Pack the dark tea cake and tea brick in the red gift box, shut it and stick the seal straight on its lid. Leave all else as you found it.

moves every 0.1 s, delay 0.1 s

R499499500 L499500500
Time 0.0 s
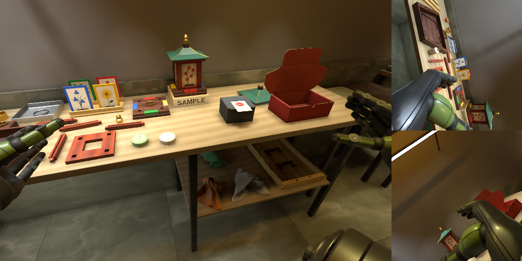C534 R572544331420485558559464572096t515488623i521606624m504606625r487607622l472604602e569631269 L432545319535485593583460462096t515512623i521394624m504394625r487393622l472396602e404605238 E464534

hold
Li501500500r500511501l500502501
Li502500500m501500500r500542494l502524507
Lm502500500r502564467l506554496
Lr503552448l507562468
Li501500500r502525456l504539454
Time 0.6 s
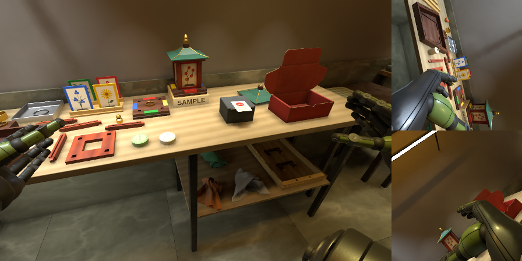C534 R572544331420485558560464572096t515488623i521606624m504606625r487607622l472604602e569631269 L432545319535485593583460462096t515512623i523395624m505394625r488436614l474422609e405605238 E464534

Ll502512462
Lr500500495l500500484
Lr500499495l501500495
hold
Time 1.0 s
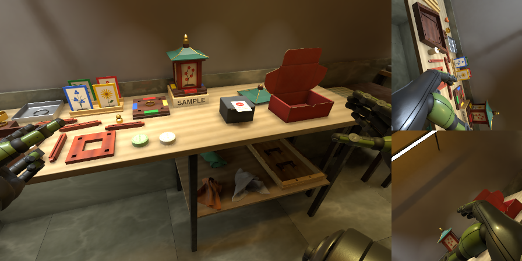C534 R572544331420485558560464572096t515488623i521606624m504606625r487607622l472604602e569631269 L432545319535485593583460462096t515512623i524395624m506394625r490461571l479461562e404605238 E464534

Ri501500500r500489501l500498501
Ri502500500m501500500r500458494l502476507 Ll500499499
Rm502500500r502436467l506446496
Rm502500500r503448447l507438468
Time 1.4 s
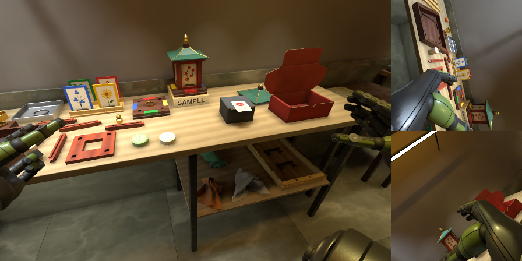C534 R572544331420485558560464572096t515488623i522605624m504606625r487591622l472598605e569631269 L432545319535485593583460462096t515512623i524395624m506394625r490460567l479461560e404605238 E464534

Ri501500500r502475456l504461454
Rl502488462
Rl500500484
Rr500501495l501500495
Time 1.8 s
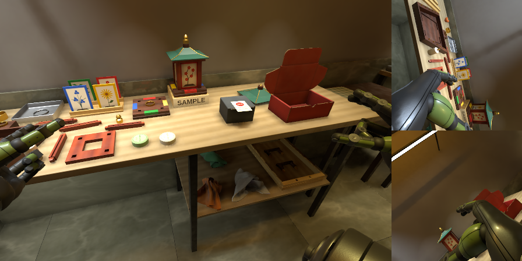C534 R572544331420485558560464572096t515488623i524605624m506606625r490539571l478538565e569631269 L432545319535485593583460462096t515512623i524395624m506394625r490460566l479461560e404605238 E464534

R498497500 L498497500
R498492500e500493500 L498492500e500493500
R499485499l500501499e499485499 L499485499e500485499
R499478499e500479500 L499479499e500480500
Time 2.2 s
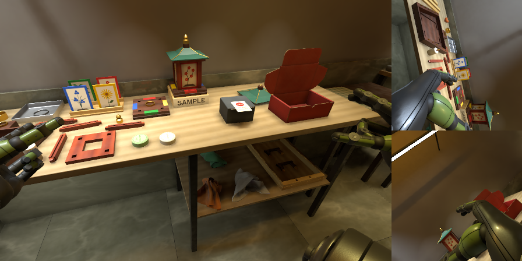C534 R572543331420485558560464572096t515488623i524605624m506606625r490540567l479538560e570631269 L432545319535486593583460462096t515512623i524395624m506394625r490460566l479461560e404604239 E464534

R499474500e505477501 L499475500e500476503
R499474500e505477501 L499475500e500476503
R499476500e503478501 L499477500e500478502
R498479500e499480500 L498480499e500480499
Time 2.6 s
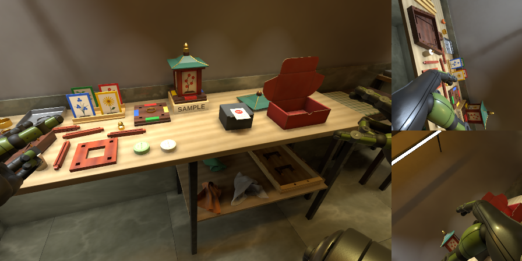C534 R572542331420485558559464572096t515488623i524605624m506606625r490540566l479539560e571630269 L432544319535485593583460462096t515512623i524395624m506394625r490460566l479461560e404604239 E464534

R498479499e499480500 L498479499e500480500
R499479499e500480500 L498479499e500480500
R499479499e500480500 L499480500e500480500
R499480500e499480500 L499481500e500481499
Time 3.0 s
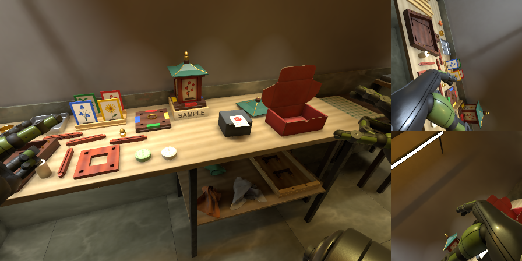C534 R572542331420485558559464572096t515488623i524605624m506606625r490540566l479539560e572630270 L432543319535485593583460462096t515512623i524395624m506394625r490460566l479461560e404603240 E464534

R499479500e499480500 L499480500e500480499
R499479500e499480500 L499480499e500480499
R498482499e495481499 L499482499e500482497
R499488499e491486498 L499489499e500487495
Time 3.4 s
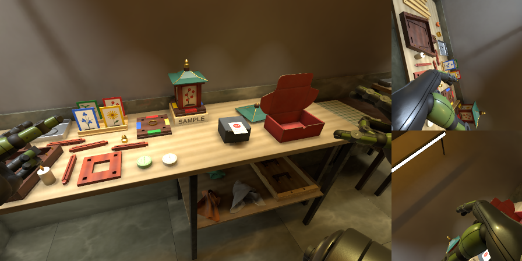C534 R572542331420485558559464572096t515488623i524605624m506606625r490540566l479539560e572630269 L432544319535485593583460462096t515512623i524395624m506394625r490460566l479461560e404604239 E464534

hold
L499499499
R499499499
hold
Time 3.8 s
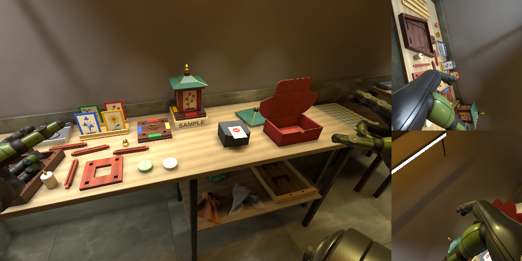C534 R572544331420485558559464572096t515488623i524605624m506606625r490540566l479539560e569631269 L432546319535486593583460462096t515512623i524395624m506394625r490460566l479461560e405605238 E464534

hold
hold
B500497499
B501492498
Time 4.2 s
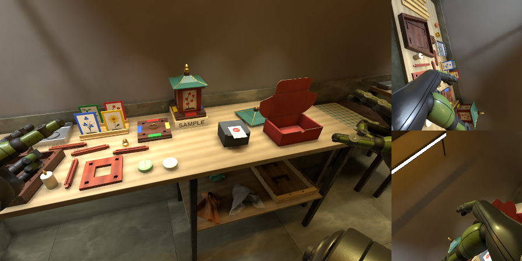C534 R572544331420485558559464572096t515488623i524605624m506606625r490540566l479539560e569631269 L432545319535485593583460462096t515512623i524395624m506394625r490460566l479461560e404605238 E464534

B501486496
B501480494
B501475492
B502471491
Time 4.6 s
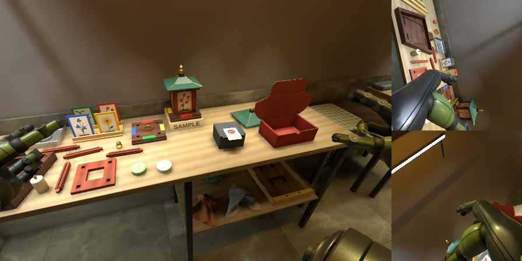C534 R572544331420485558559464572096t515488623i524605624m506606625r490540566l479539560e569631269 L432545319535485593583460462096t515512623i524395624m506394625r490460566l479461560e404605237 E464534

B503466490
B503462489
B502458488
B502454487
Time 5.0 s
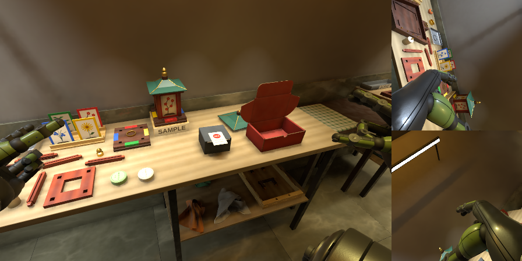C534 R572544331420485558559464572096t515488623i524605624m506606625r490540566l479539560e568631268 L432545319535485593583460462096t515512623i524395624m506394625r490460566l479461560e403605236 E464534

B503450485
B503446484
B503443483
B504441483
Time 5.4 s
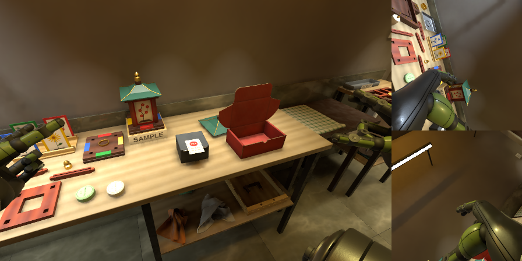C534 R572544331420485558559464572096t515488623i524605624m506606625r490540566l479539560e567631267 L432545319535485593583460462096t515512623i524395624m506394625r490460566l479461560e402605236 E464534

B504439482
B503436482
B503435481
B504434480
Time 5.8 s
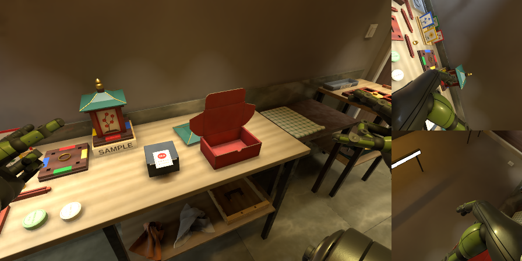C534 R572544331420485558559464572096t515488623i524605624m506606625r490540566l479539560e567631267 L432545319535485593583460462096t515512623i524395624m506394625r490460566l479461560e402605235 E464534

B504433480
B504433480
B504433481
B504434481
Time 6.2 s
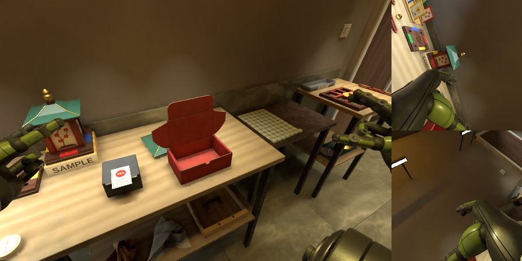C534 R572544331420485558560464572096t515488623i524605624m506606625r490540566l479539560e566631267 L432545319535486593583460462096t515512623i524395624m506394625r490460566l479461560e402605235 E464534

B503435481
B503436481
B503437481
B503440482
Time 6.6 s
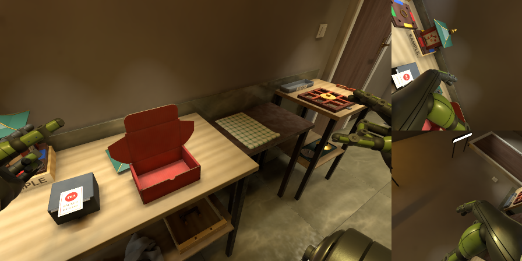C534 R572544331420485558559464572096t515488623i524605624m506606625r490540566l479539560e566631267 L432545319535485593583460462096t515512623i524395624m506394625r490460566l479461560e402605235 E464534

B503443483
B503446484
B503449485
B503453486
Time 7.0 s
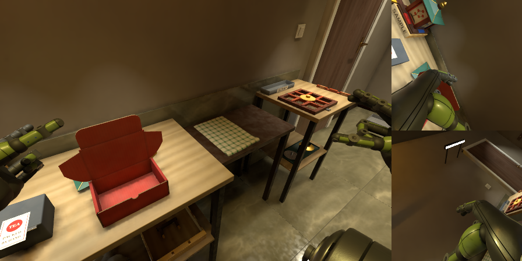C534 R572544331420485558559464572096t515488623i524605624m506606625r490540566l479539560e567631267 L432545319535486593583460462096t515512623i524395624m506394625r490460566l479461560e402605235 E464534

B503456488
B503460489
B502465490
B502470491
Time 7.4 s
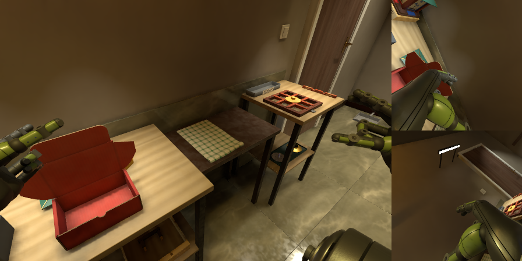C534 R572544330420485558559464572096t515488623i524605624m506606625r490540566l479539560e567631267 L432545319535486593583460462096t515512623i524395624m506394625r490460566l479461560e402605236 E464534

B502475492
B502480494
B501485495
B500490497
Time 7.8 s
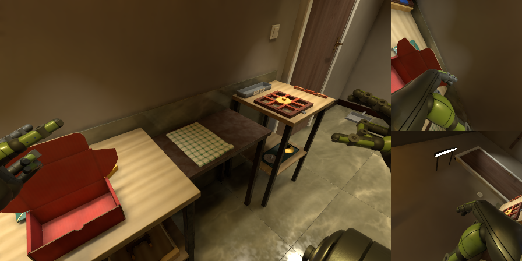C534 R572544330420485558559464572096t515488623i524605624m506606625r490540566l479539560e568631268 L432545319535485593583460462096t515512623i524395624m506394625r490460566l479461560e403605237 E464534

B500495499
hold
hold
hold
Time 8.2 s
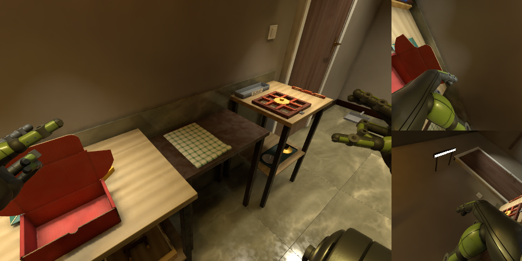C534 R572544330420485558559464572096t515488623i524605624m506606625r490540566l479539560e569631269 L432545319535485593583460462096t515512623i524395624m506394625r490460566l479461560e404605238 E464534

hold
hold
hold
hold
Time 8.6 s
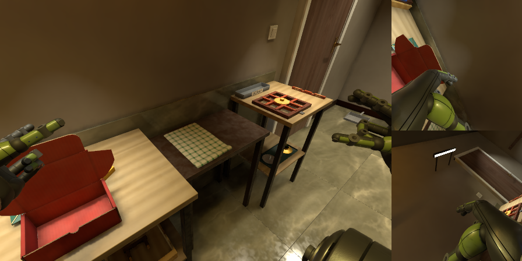C534 R572544331420485558560464572096t515488623i524605624m506606625r490540566l479539560e569631269 L432545319535486593583460462096t515512623i524395624m506394625r490460566l479461560e404605238 E464534

hold
E504502
E524510
E555524
E587538
E607547
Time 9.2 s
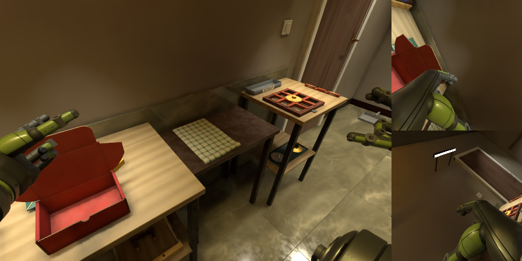C536 R581543324426485565566464567096t515488623i524605624m506606625r490540566l479539560e573630263 L440544325543485589580460455096t515512623i524395624m506394625r490460566l479461560e406604247 E469536

E608548
E590539
E557525
hold
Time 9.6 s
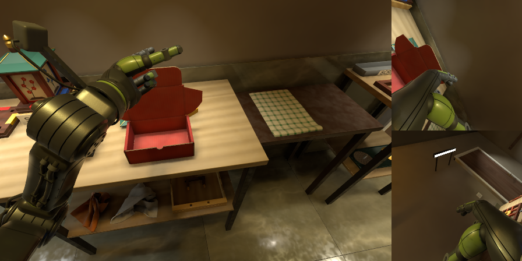C548 R614539283461485591588464532096t515488623i524605624m506606625r490540566l479539560e580626231 L488540344577485562553460425096t515512623i524395624m506394625r490460566l479461560e423600289 E494548

hold
hold
hold
hold
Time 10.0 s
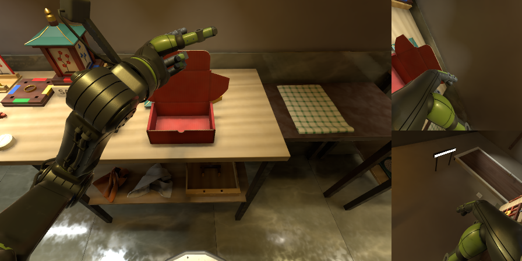C550 R619538272470485594591464523096t515488623i524605624m506606625r490540566l479539560e580626224 L499540346583485554545460420096t515512623i524395624m506394625r490460566l479461560e428599297 E500550

hold
R503502510501497502500t500505501i500493501m500494500 L492505506499498501500t500495501i500507501m500506500
R508505520502493504500t500512501i500485501m500488500 L484512512497496502500t500490501i500508501m500510500
R511508531504489505500t500512501i500486501m500488500 L476518520495494503500t500492501i500507501m500505500
R513511539505486507500t500513500i500489500m500488500 L471522524494492504500t500495500i500503500m500505500
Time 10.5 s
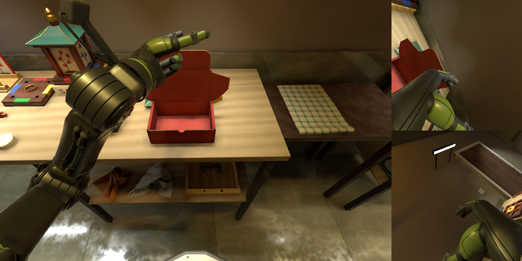C550 R621540278464481591590467529085t515496624i524594626m506598625r490540566l479539560e580626227 L494543349581489558549458423089t515505624i524402625m506401625r490460566l479461560e426600296 E500550

R511512547504485507500t500512500i500489500m500488500 L468526525494492504500t500492501i500504500m500504500r500500499l500500499e478503488
R508511551503485506500t500512500i500491500m500488500 L466526524494492504500t500499500i500501500m500503500l501500500e477502487
R502510552501486505500t500506500i500498500m500498500 L465526522494491505500e479502487
R497509552500487504500t501519498i499492499m500492498r500500498l500500498 L464527520494491505500l500500501e481502487
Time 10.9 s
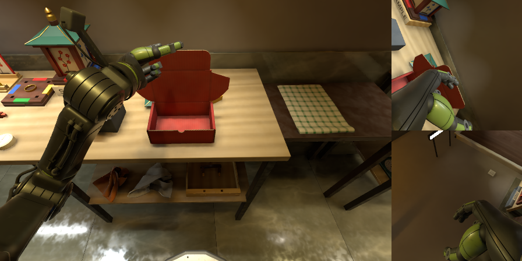C550 R625545298447472580584474547058t515510624i524582626m506584625r490540566l479539560e583626237 L480555360574499568560455434080t515500625i524405626m506405625r490460566l479461559e418602290 E500550

R493508551500487503500t500505500i500497500m500497500r500500499l501500500 L463527518494492505500
R489507551500487502500t501518498i499489499m500488499r500501498l500500498 L463527516493492505500
R484505550499488502500t499493501i501502500m500500501r500500501l500500501 L462527514493492505500
R481504549498488501500l500500501 L461527512494492505500e481499485
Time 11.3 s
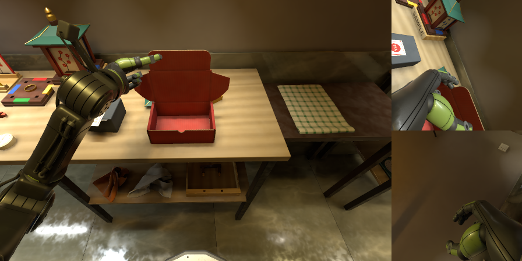C550 R621549320433469568574477563037t516524624i523575625m506576625r490540565l479539558e585624248 L464567368564512576571454447083t515502624i524404626m506405625r490460566l478461560e410603284 E500550

R478504547497488499500 L460526509494492505500e480498485
R476504546497489498500t500495500 L460526507494493505500e482498485
R473503544497490498500i500501500 L459526506493493506500e483498485
R470502543497490497500 L459525504493493506500e484496486
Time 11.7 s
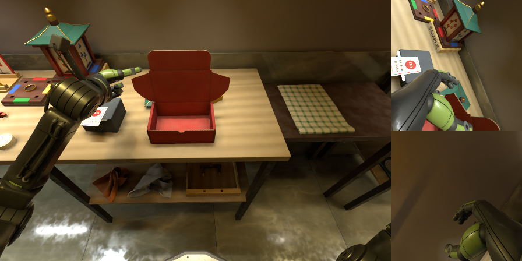C550 R611551341422472556562479576051t515514625i524580625m506580625r490540566l479539560e588621258 L446580372554524580580456459083t515502624i524404626m506405625r490460566l478461560e402602277 E500550

R468503541497489496500 L459525502494493506500e484496485
R467504539497490495500 L458524501494493505500e484496485
R465504538496490494500 L457523499494493505500e485495485
R464505536496490494500 L457522497494493506500e485494485
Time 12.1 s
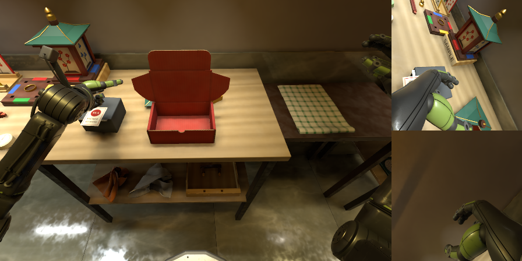C550 R597554358412480544547479586052t515513624i524580625m506580625r490540566l479539560e588616269 L428591373543536583587459472083t515502624i524404626m506405625r490460566l478461560e395600270 E500550

R462506534496491493500 L457521495493493506500e485493485
R461507532496491492500 L456521493493493506500e486492486
R460508531495491491500 L456519492494494506500e486492485
R460510529495492490500 L456518491494494506500e487491485
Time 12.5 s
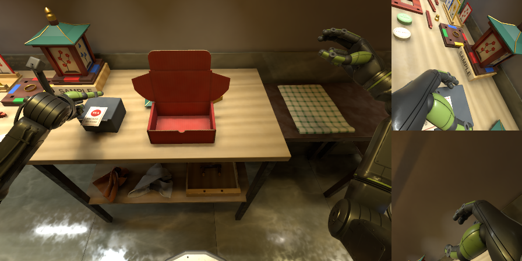C550 R580557373405492531532480593052t515513624i524580625m506580625r490540566l479539560e588611279 L409602371532548582592465485083t515502624i524404626m506405625r490460566l478461560e388597263 E500550

R459512527495492489500 L456517489493494506500e487490486
R459515526495492488500 L456516487493494506500e487489487
R461518524495492486500 L456514486493494506500e488489487
R463519522495492485500 L455512485494494507500e489488487
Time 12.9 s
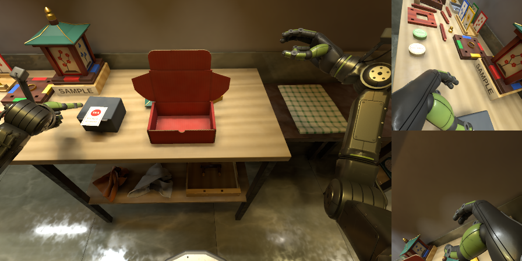C550 R562565384402511518516484597052t515513624i524580625m506580625r490540566l479539560e586604288 L389610365520558579596472496083t515502624i524404626m506405625r490460566l478461560e382593256 E500550

R468522520495493484500 L456510484494494507500e489487487
R472524517495494484500 L456509482493494506500e489486488
R478525514496495484500 L456507481493494506500e490485488
R483526513496496483500 L456506480494495507500e490484488
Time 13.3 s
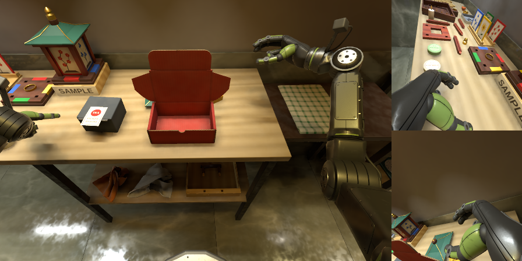C550 R548576393406535506502489599052t515513624i524580625m506580625r490540566l479539560e583596297 L369615358507567574598481507083t515502624i524404626m506405625r490460566l478461560e378587250 E500550

R489526511496497483500 L456503479494495507500
R495525510496497483500 L457501478493495507500
R500524508496497483500 L459499478493495506500
R503523507496498484500 L462498479494495506500
